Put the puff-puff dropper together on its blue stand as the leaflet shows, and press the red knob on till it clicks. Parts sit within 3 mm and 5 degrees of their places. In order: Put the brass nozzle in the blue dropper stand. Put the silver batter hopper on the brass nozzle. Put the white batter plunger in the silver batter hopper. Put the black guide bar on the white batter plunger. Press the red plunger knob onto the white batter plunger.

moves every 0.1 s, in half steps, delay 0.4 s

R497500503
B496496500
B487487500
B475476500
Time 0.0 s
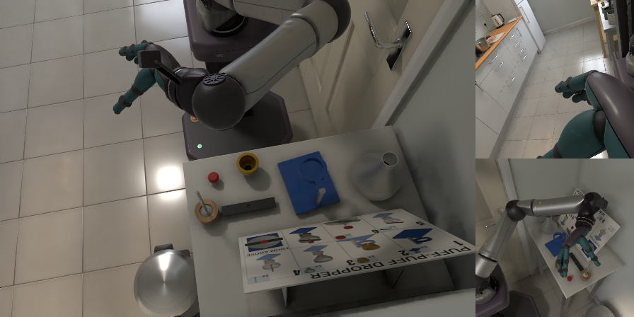C566 R441632349414552500500499600096t515488623i521606624m504606625r487607622l472604602e535639388

B468469500
R493498504 B468469500
B475475500
B487487500
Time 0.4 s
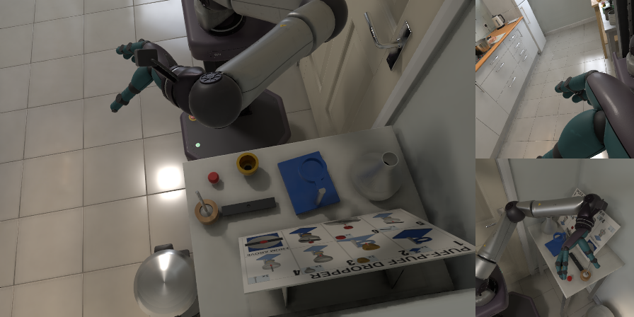C566 R438633351414551500500499600096t515488623i521606624m504606625r487607622l472604602e532639389

hold
R506500498
hold
hold
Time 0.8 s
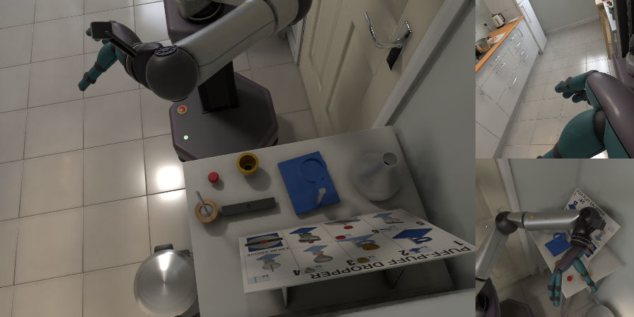C566 R423632362414552500500499600096t515488623i521606624m504606625r487607622l472604602e518639399

hold
hold
hold
hold
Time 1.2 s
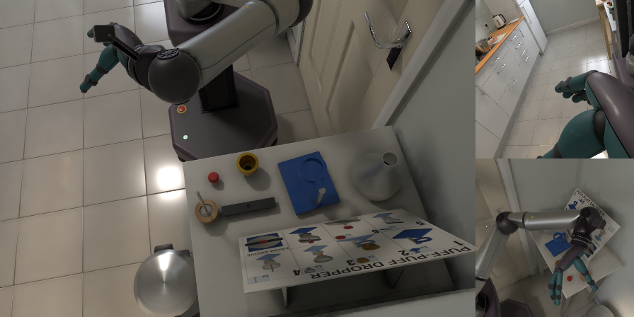C566 R424633361414551500500499600096t515488623i521606624m504606625r487607622l472604602e517639400

Ri499500500m500496500
Ri497500500m500476497r500484501l500495502
Ri496500500m501450480r500456492l502471507
Ri495500500m502446456r502439465l506443491
Rm502468457r503454448l507443463
Rm501489475l504469455
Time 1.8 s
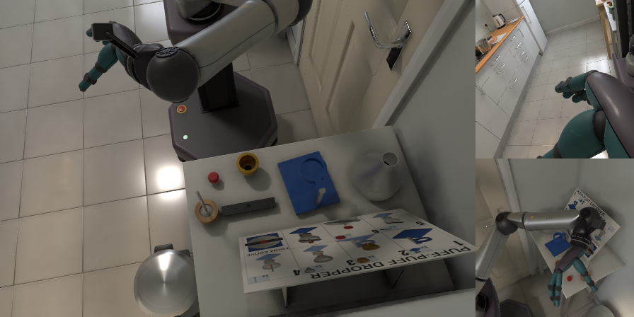C566 R424632361414551500500499600096t515488623i521606624m504605625r487607622l472604602e517639400

Rr501497482l500493469
Rm500499495l500500490
Rr500501496l501501495
Rr500501496
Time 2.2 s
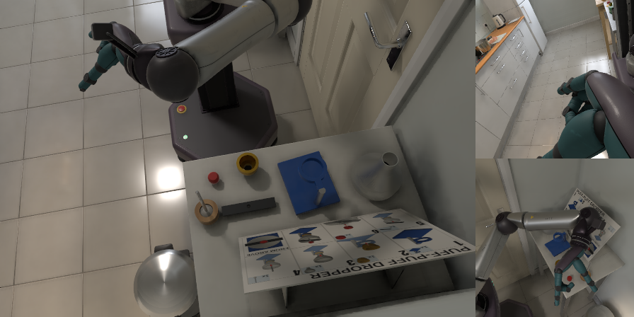C566 R424632361414551500500499600073t515488623i515605624m506546585r489542588l478545592e517639400

Rl500500499
Rl500500499
Rl501500500
Rl501500500
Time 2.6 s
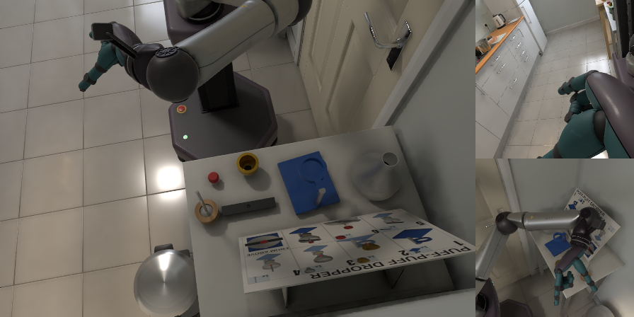C566 R424632361414551500500499600072t515488623i515605624m506544575r490540569l479538561e517639400

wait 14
R501502502500498500500t500501501i500498501
R513514502501490497500t500511502i500490502
R534532501503476497500t500511503i500484504m500500499r500500499l500500499
R565562499506458494500t500504501i500494501m500500501r499500500l499500500
R590588499508440493500t500501499m500500501
R607606498509430491500
R611614499511422490500t500501499i500501499l501500500
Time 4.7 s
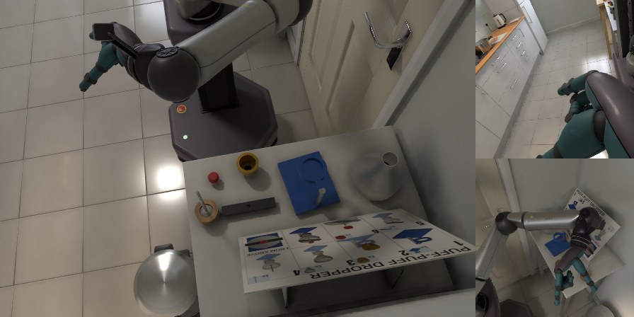C566 R424633361414551500499499600071t515488623i515604624m506544574r490540566l479539560e518639401

R609618499513420487500t500511501i500489501m500500499r501500499l501500499
R607620498513420487500t501528501i502472500m500500497r501500497l501500497
R604618497513420487500t500499500i500503500m500499500r501500500l500500501
R604618495511418488500m500500501r500500501l500500501
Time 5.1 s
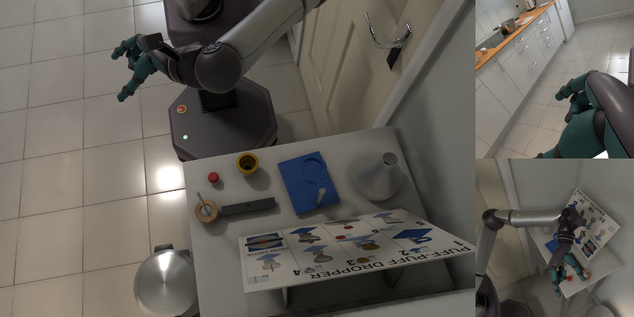C566 R437645360419555478471496596058t515497625i515595626m506544575r489540566l478539560e533643417

R604620495511418488500i499516498
R603622493511418490500
R602624491513420489500
R599626488513420489500i500501500
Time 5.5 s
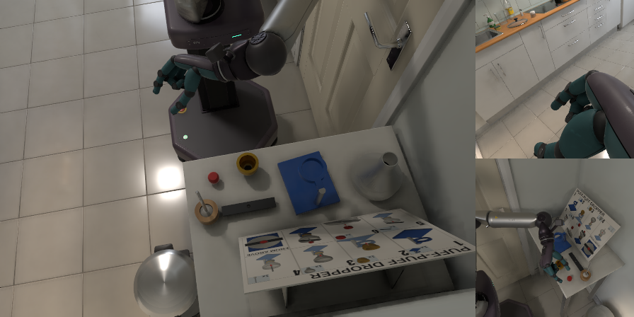C566 R455665358439562450432493573033t516514626i516579627m506544573r491540564l479539558e543645444

R596628485511424488500
R587624482509430489500
R568604482508442491500
R545578483506456494500
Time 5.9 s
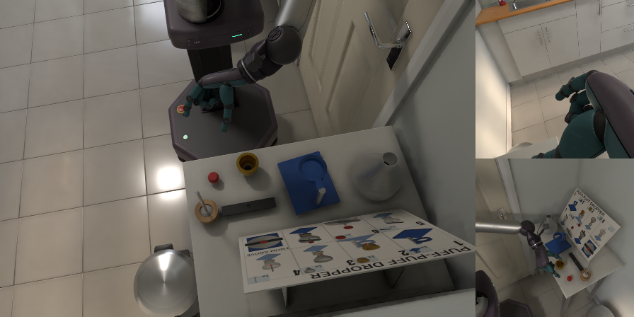C566 R473685355470568433407494535056t515499625i515594625m506544574r490540566l479539559e544644464

R523546488
R509522495503488497500
hold
hold
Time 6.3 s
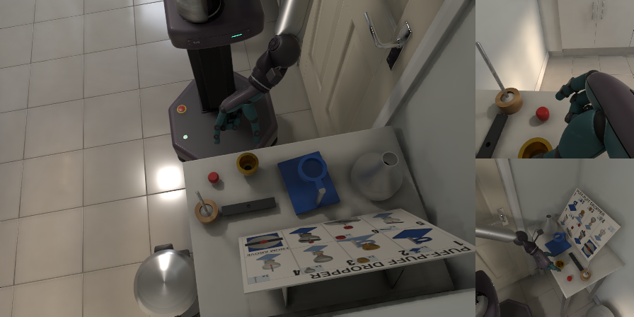C566 R489705352501573432400498496056t515499625i515595625m506544574r490540566l479539559e542640469

hold
hold
hold
hold
